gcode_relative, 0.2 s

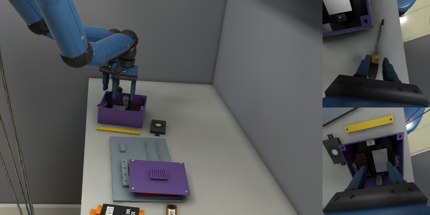R 531 5 95, 0 -1 -100, -75 66 -1, 59. L 591 187 50, 0 0 -100, -49 87 0, 38. Base. Camera -377 -1256 735, 61 69 -40, 78 -62 11

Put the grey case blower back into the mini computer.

T1 G91 G1 X18.1 Y-35.8 Z3.4 A0.2 B-0.3 C0.0 S65.9
